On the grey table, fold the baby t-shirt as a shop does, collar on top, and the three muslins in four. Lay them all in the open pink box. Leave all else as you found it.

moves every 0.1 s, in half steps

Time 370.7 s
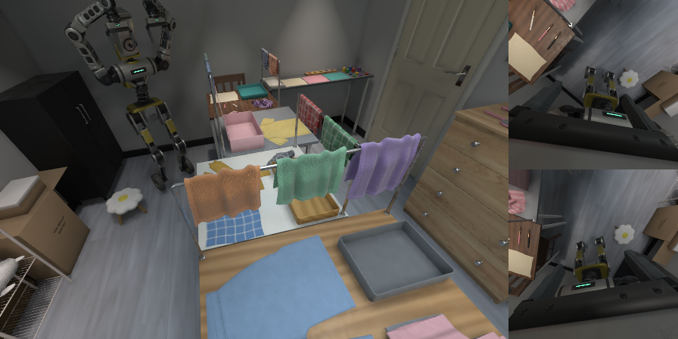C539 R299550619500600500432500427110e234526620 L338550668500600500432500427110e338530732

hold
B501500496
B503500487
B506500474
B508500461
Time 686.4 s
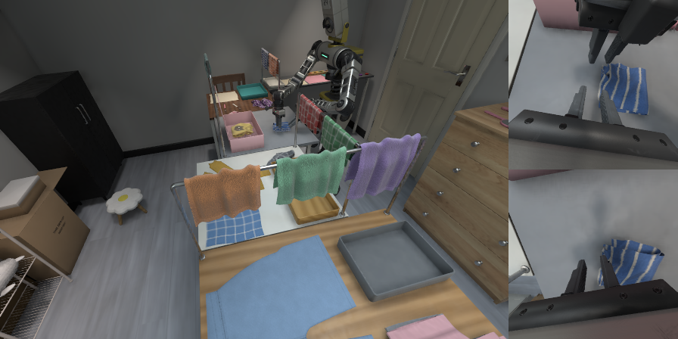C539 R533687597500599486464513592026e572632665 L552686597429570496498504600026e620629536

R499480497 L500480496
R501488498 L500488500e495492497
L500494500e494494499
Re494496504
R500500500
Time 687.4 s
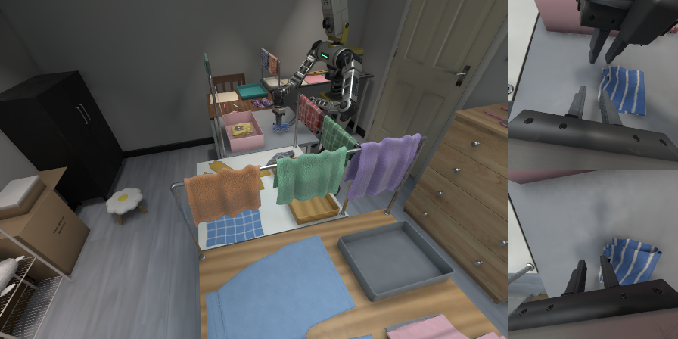C539 R533684596500599485464514592026e571632666 L552684596429570496498504600026e624631536

Le549538523
Le550536525
Le550536530
Le550538534
Le551538541
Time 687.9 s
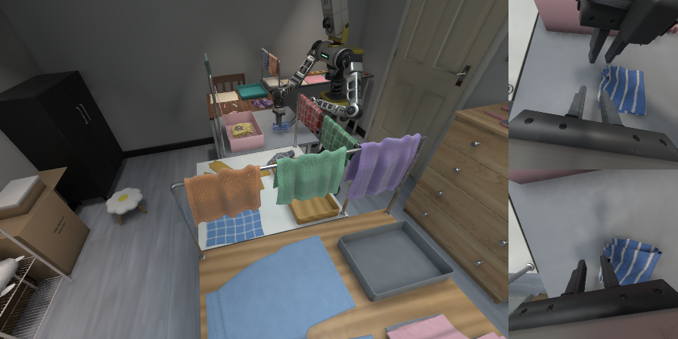C539 R533684596500599485464514592026e571631666 L552684596429570496498504600026e638641544

Le551536546
Le550534552
Le549534558
Le546532564
Le543528569
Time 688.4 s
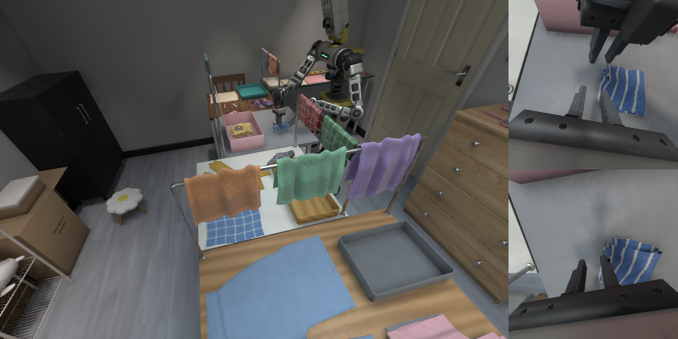C539 R533684596500599485464514592026e571631666 L552684596429570496498504600026e651650559

Le542526577
Le537522582
Le533518586
Le527514588
Le518508565
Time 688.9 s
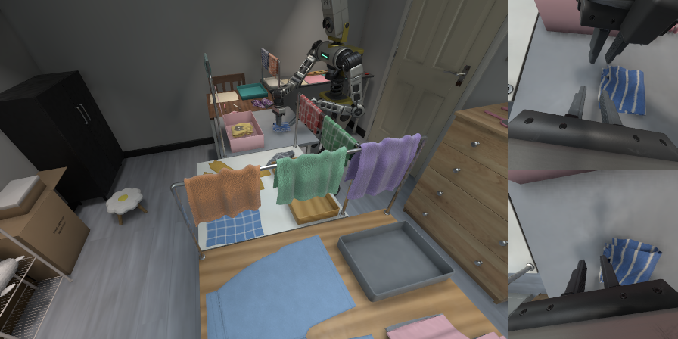C539 R533684596500599485464514592026e571631666 L552684596429570496498504600026e660656581

L500500500
R500500500
hold
hold
R495496509
R489488517501502503500
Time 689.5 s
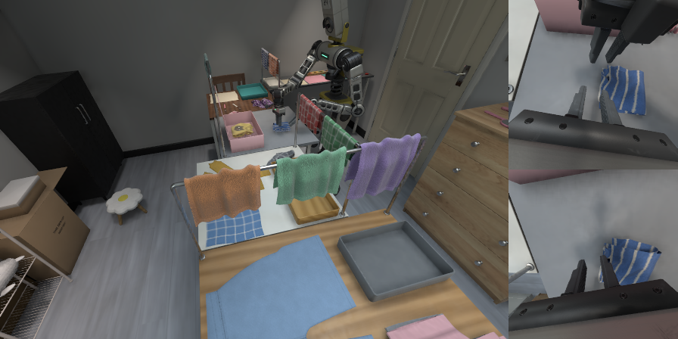C539 R533684597500599485464514592026e571632666 L552684596429570496498504600026e661656585

R479480528503504508500
R473474540504504511500
R470472545501504512500
R469472547500506513500
R469474547499508515500
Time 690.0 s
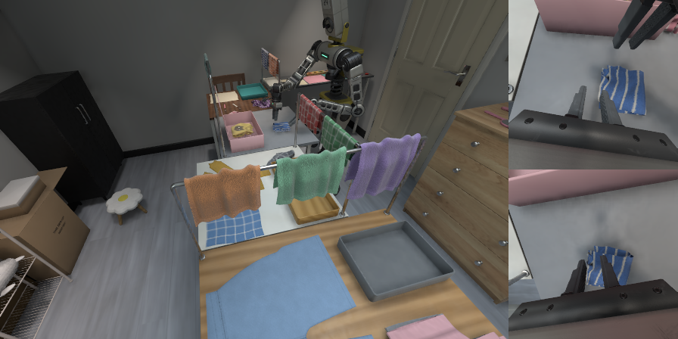C539 R525677608489599487467509594026e568635676 L552684596429570496498504600026e661656585

R471474548499508515500
R471476548496508516500
R472478546496508516500
R479484537498508513500
R486490522500506509500
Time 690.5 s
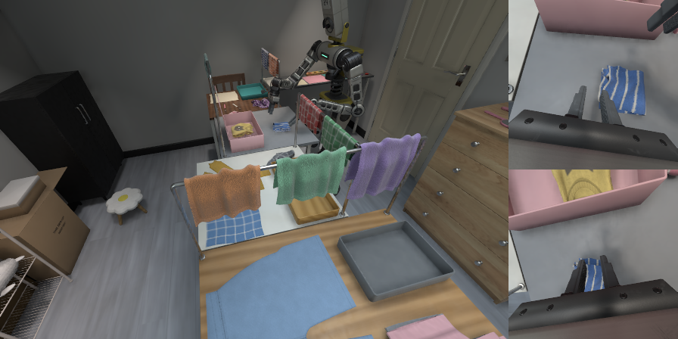C539 R518671620474596485473507596026e567639687 L552684596429570496498504600026e661656585

R492494512
R498498504499500502500
hold
hold
hold
R498498499
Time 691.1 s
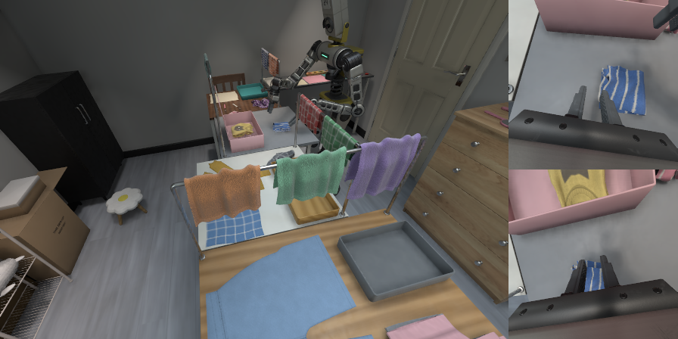C539 R517670621472595485474507596026e567640689 L552684596429570496498504600026e661656585

R495488502496496504500e508508502
R488476510491494509500e521518504
R479470523489494512500e531526505
R470464541489498517500e538532504
R465464565492502521500e547536504
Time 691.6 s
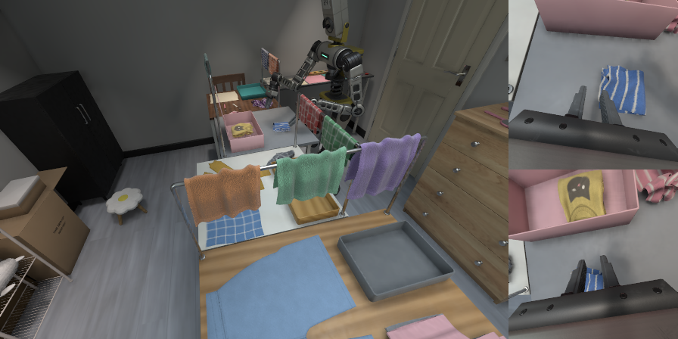C539 R511662628462589476469512594026e574645689 L552684596429570496498504600026e661656585

R465468592498506521500e553534507
R468476612503510521500e553532507
R476486618506512519500e550528507
R485494614511514514500e544522506
R493498593511512510500e534514504
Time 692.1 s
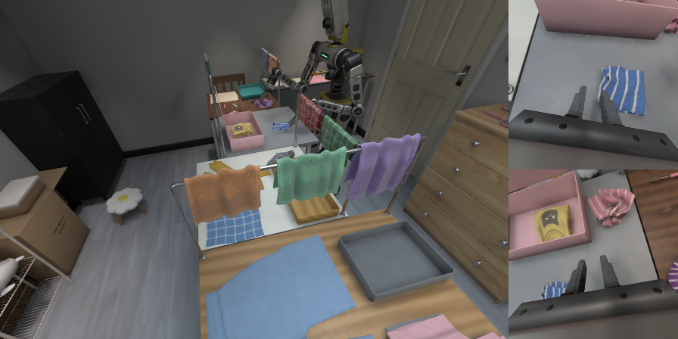C539 R505657658445582485477503597026e587653692 L552684596429570496498504600026e661656585

R498500562509508505500e521508502
R500500527
R499500506502502501500
hold
hold
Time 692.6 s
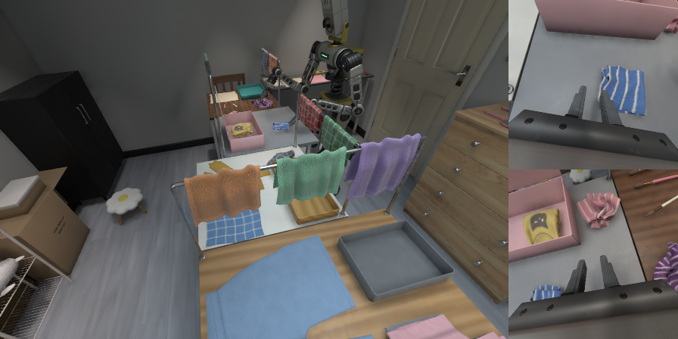C539 R504657664444582488480500598026e590654692 L552684596429570496498504600026e661656585

L500498504499500497506
L498498508498500495500
L495496515498498490500
L491494522497498483500
L489494530497498479500
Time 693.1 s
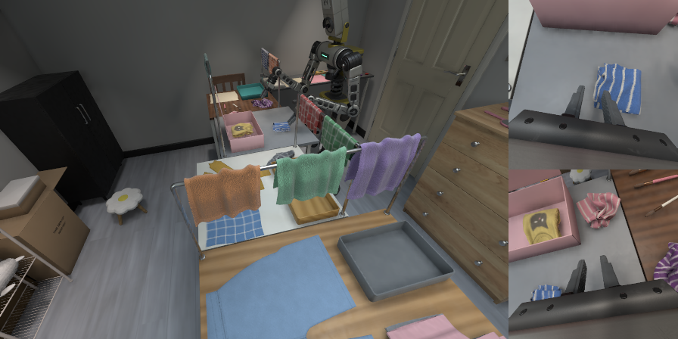C539 R505657664444582489480500598026e590654692 L550683600436577494498506600032e656658588

L488496537497498476500e435512523
L486498537497498476500e427510508
L486500537497498476500e424506504
L486500537499498475500e423500506
L485500539499498475500e422496508
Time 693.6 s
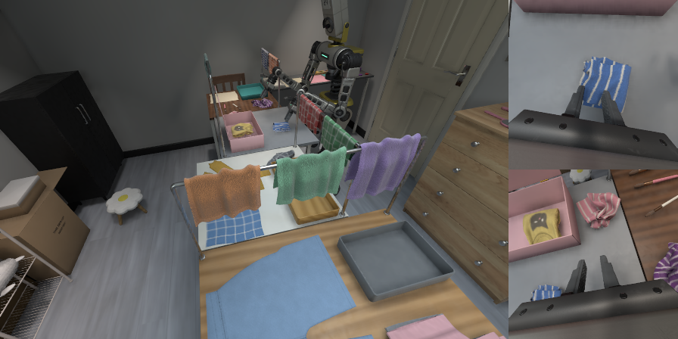C539 R504657664444582489480500598026e590654692 L546682611456589491497509600032e636660592

L484504541497498476500e424492509
L483508543497498476500e427488515
L482512545498498477500e434484525
L482516545498498477500e437480527
L483516543500498478500e438478520
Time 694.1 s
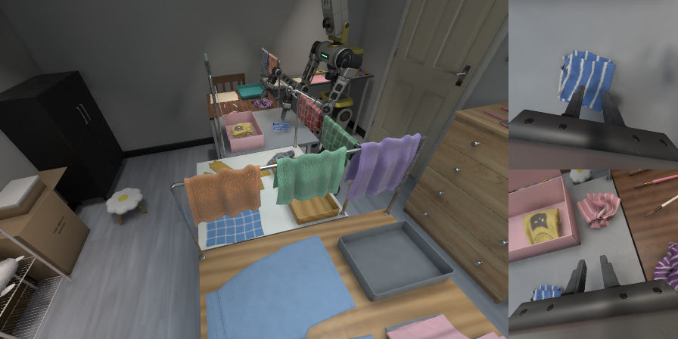C539 R504657664444582489480500598026e590654692 L541686623477597487497512599032e616656597

L484514537500498482500e446478513
L489512526499498488500e461484507
L495508515499500493500e477490502
L497504505500500496500e488494501
hold
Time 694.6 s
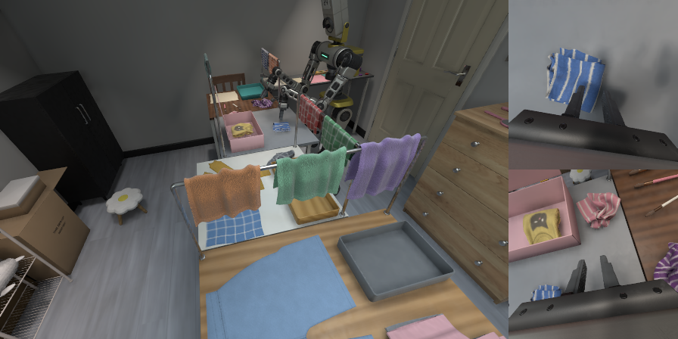C539 R504657664444582488480500598026e590654692 L539688628487598487497513599032e607652599

L500500500
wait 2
L500504500
L499508502
L501514503
L500518504
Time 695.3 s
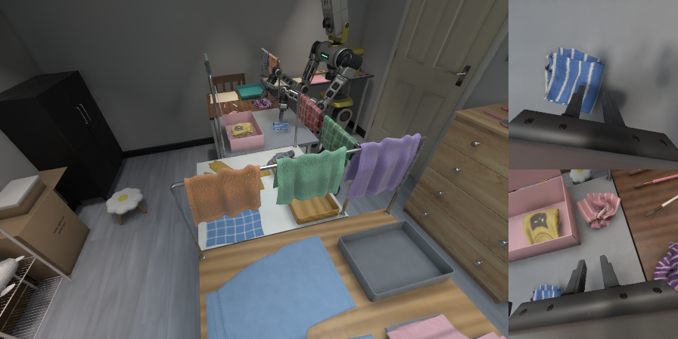C539 R504657664444582488480500598026e590654692 L539690628486598487497513599032e607652599

L501520503
L501520503
L499520502
L500520500
L500520500
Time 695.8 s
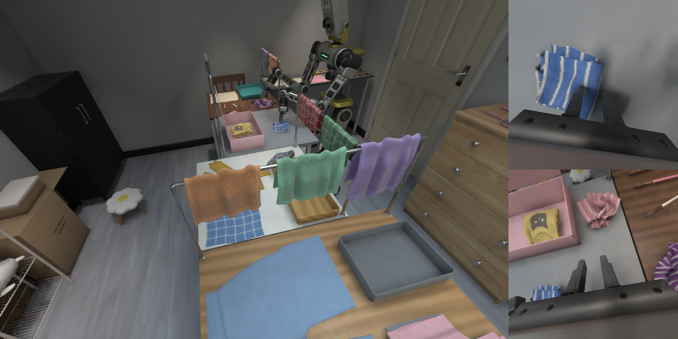C539 R504657664444582488480500598026e590654692 L539695629486598487497513599032e608652599

L500520500
L500516500
L500510500
hold
hold
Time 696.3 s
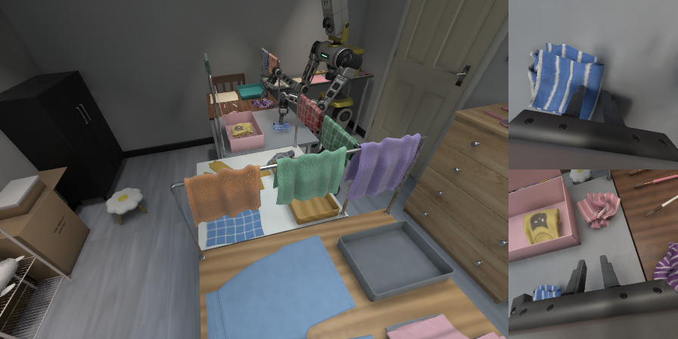C539 R505657664444582488480500598026e590654692 L539699629486598487497513599032e608653599

hold
L501502498500500500497
L500502496
L501502494500500500497
L499502493
L501500494500500500497
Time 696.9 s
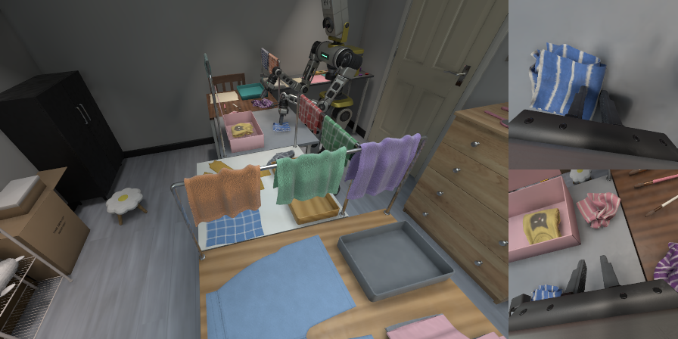C539 R505657664444582488480500598026e590654692 L539699628486598488498512599026e609653599

L499500493
L500500496500500500497
L500500496
L500500496500500500497
hold
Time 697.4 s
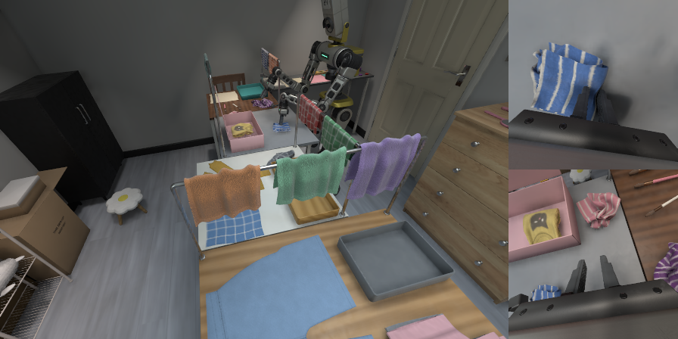C539 R504657664444582488480500598026e590654692 L539699626486598487497512599017e609653598

L499500497500500500497
hold
L500500500500500500497
hold
L500500500500500500497
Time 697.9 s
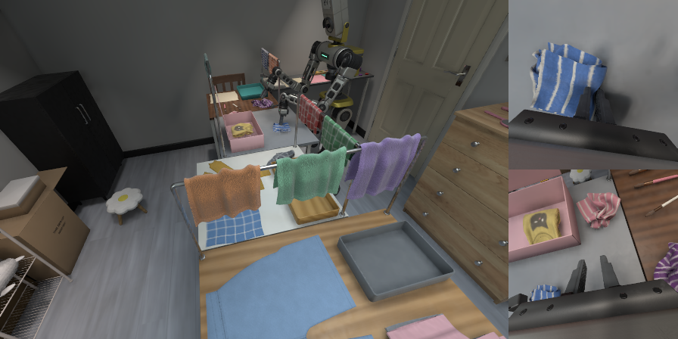C539 R504657664444582488480500598026e590654692 L539699626486598487497512599011e609653598

hold
L500502500500500500497
hold
R500502500
hold
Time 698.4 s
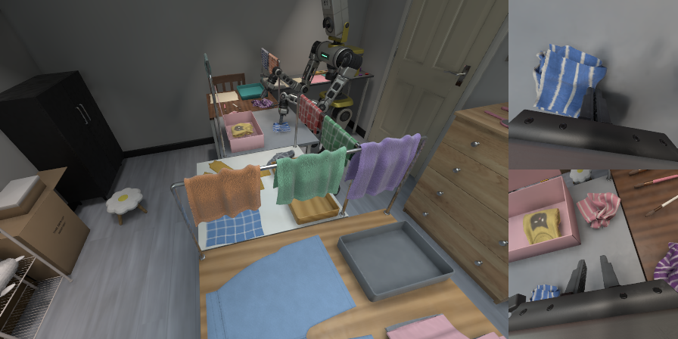C539 R505657664444582488480500598026e590654692 L539698626486598487497513599002e609653598

R500500500 L502508501501500498497
hold
hold
L504508502500500500504
hold
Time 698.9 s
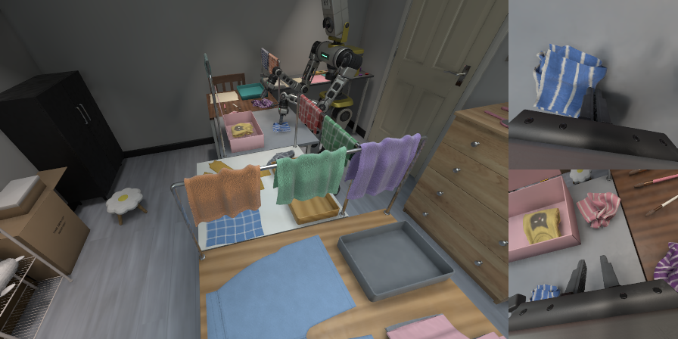C539 R505657664444582488480500598026e590654692 L539698626485598487497513599002e609653598

hold
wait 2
L504500497
L503490495
L500476491499500502500
L501464489
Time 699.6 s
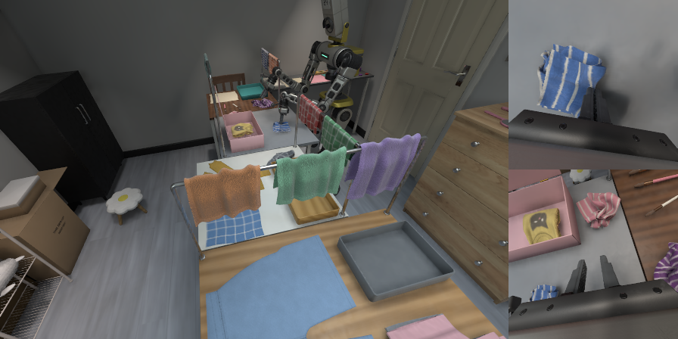C539 R505657664444582488480500598026e590654692 L539695625485598487497513599002e609653597

L502462487496500503500
L499464488
L500472491499502502500
L502480492
L500488496
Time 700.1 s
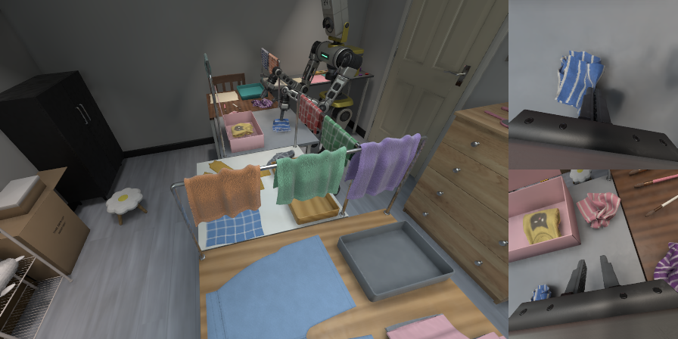C539 R505657664444582488480500598026e590654692 L540687622483598486498514599002e609653595

hold
hold
hold
L501496498499500502500
L502490492
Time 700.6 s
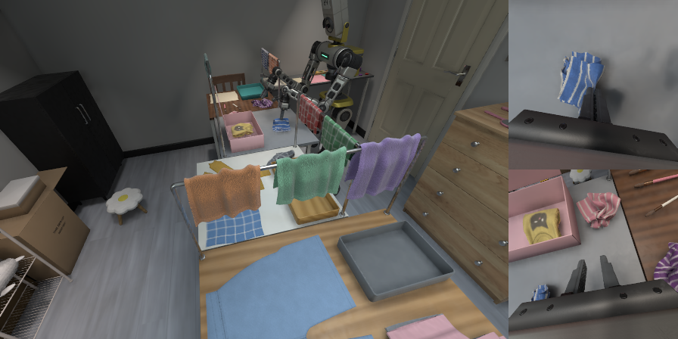C539 R505657664444582488480500598026e590654692 L540685622482597485498515599002e609653595

L501482485500498504500
L502474479499498506500
L502464470499498506500
L500456464500498509500
L497452462499498511500
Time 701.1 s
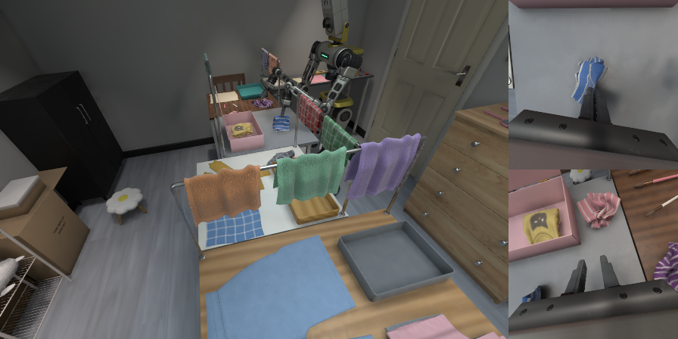C539 R505657664444582488480500598026e590654692 L540676614476596485495514599002e610653590

L495454462499498511500
L489454461500498513500
L482454460501498516500
L476454459501496516500
L471456461501496516500
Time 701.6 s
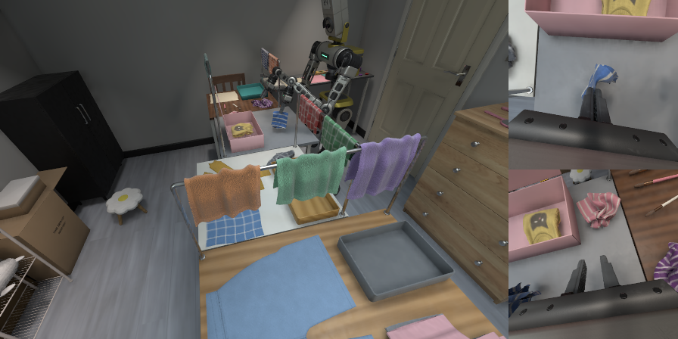C539 R505657664444582488480500598026e590654692 L535663603463592484490513599002e609653584

L468458461501496516500
L466458460502498514500
L466460460501496512500
L465462462501496512500
L463464463499496511500
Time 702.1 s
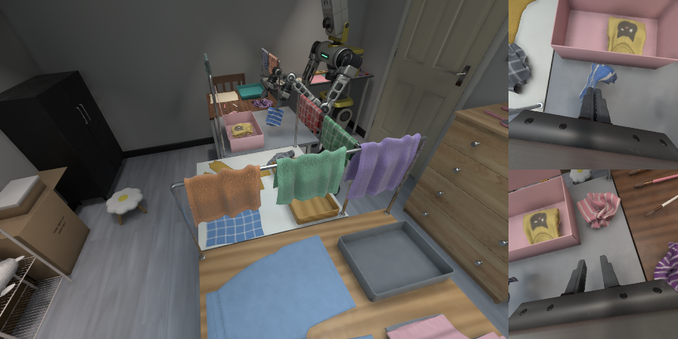C539 R505657664444582488480500598026e590654692 L526652592453587484486510598002e605649579

L461464462500496509500e474480480
L462466465501494507500e473478482
L462470469501494507500
L466476474
L472482479500498504500
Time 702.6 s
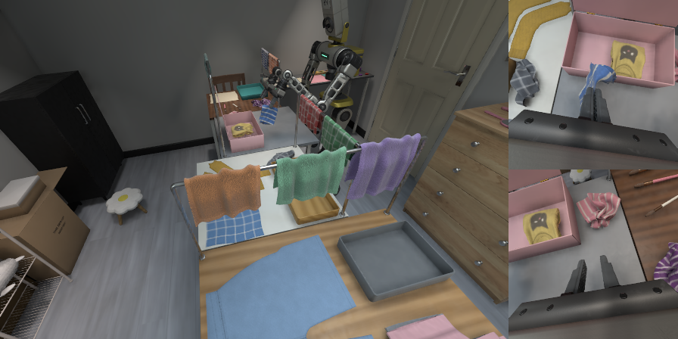C539 R505657664444582488480500598026e590654692 L516644583448584482481509598002e597644575

L480486486
L488492492500498500500
hold
hold
L500500500
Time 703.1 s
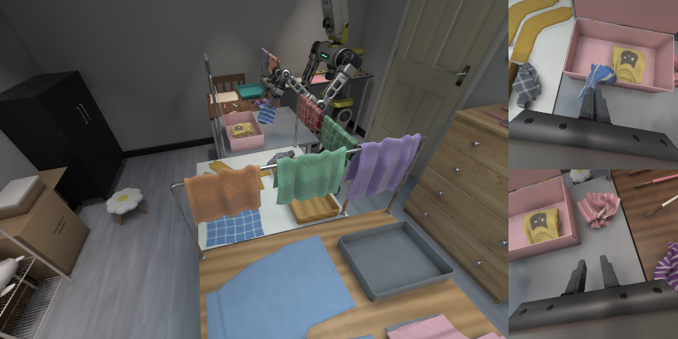C539 R505657664444582488480500598026e590654692 L514642582448583482480509598002e595642574

hold
hold
hold
hold
hold
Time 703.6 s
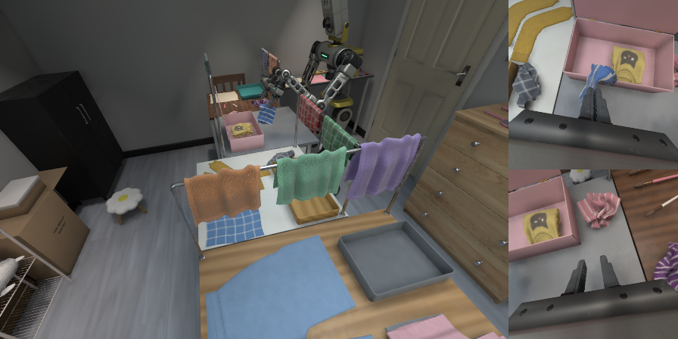C539 R505657664444582488480500598026e590654692 L514642582448583482480509598002e595642574

hold
hold
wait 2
L497498505
L496494512502500501500
L493488519504500502500
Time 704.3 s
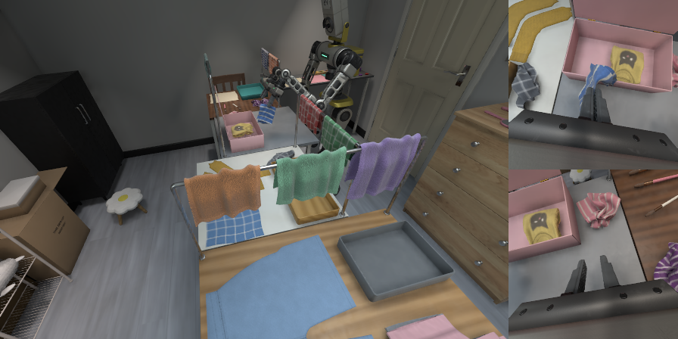C539 R505657664444582488480500598026e590654692 L513641583448583482480509598002e595642575

L490484524506500501500
L488482528506500501500
L488482528506500501500
L488482528506500501500
L489482526505500503500
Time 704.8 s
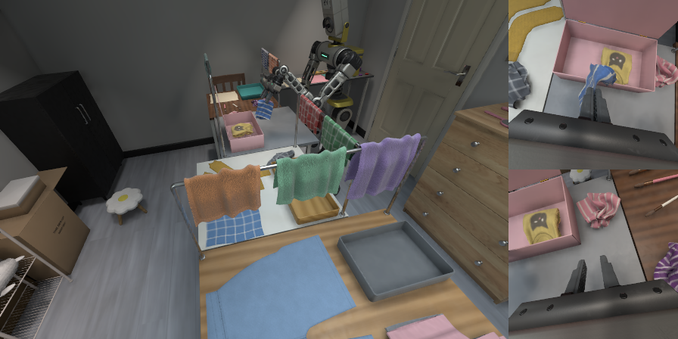C539 R505657664444582489480500598026e590654692 L510637590447584487480503598002e590639580

L492488521504500502500
L495492515
L496494507502500501500
L499498502
hold
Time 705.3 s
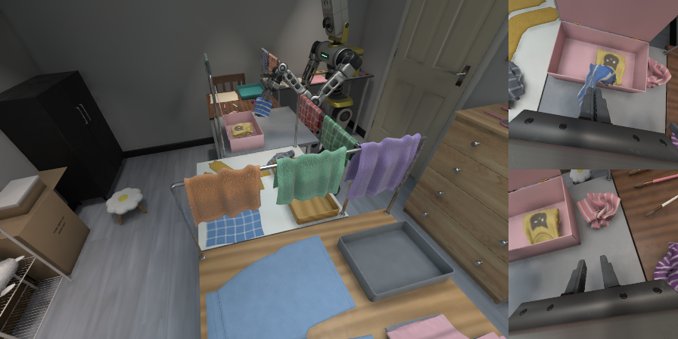C539 R505657664444582488480500598026e590654692 L509635594446583489480501598002e588638582

hold
hold
Le500502509
Le501506525
Le502508537
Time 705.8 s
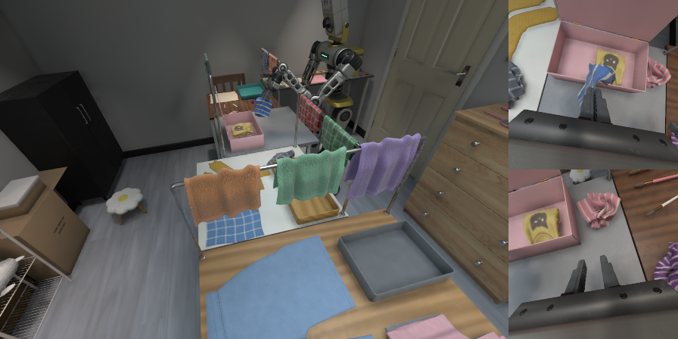C539 R505657664444582489480500598026e590654692 L509635594446584489480500598002e588639584

hold
hold
hold
hold
B504500500
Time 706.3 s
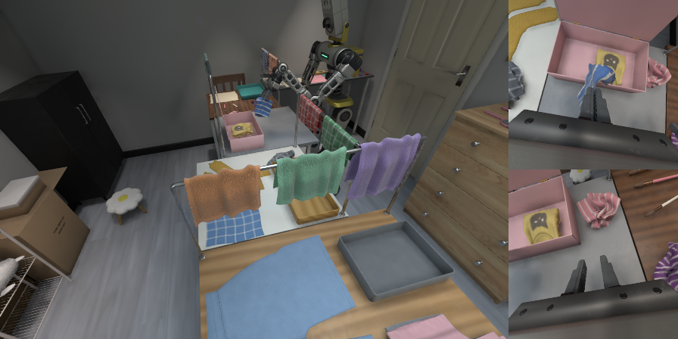C539 R505657664444582488480500598026e590654692 L509635594446584489480501598002e588639587

B517500500
B531500500
L495506497501500498500 B539500500
L496504498 B536500500
B524500500
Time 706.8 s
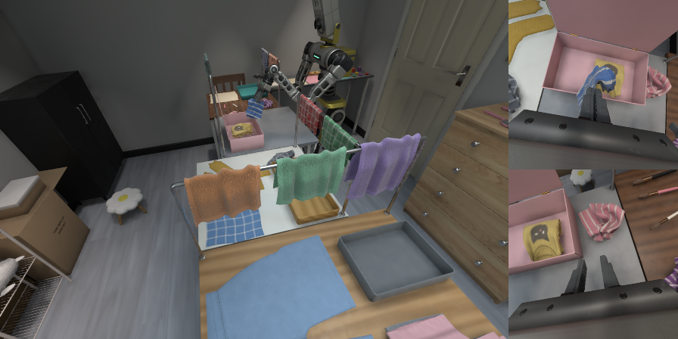C539 R489658661444582489480500598026e575654689 L493635590447584489480500598002e573639584

L504496502
hold
hold
hold
hold
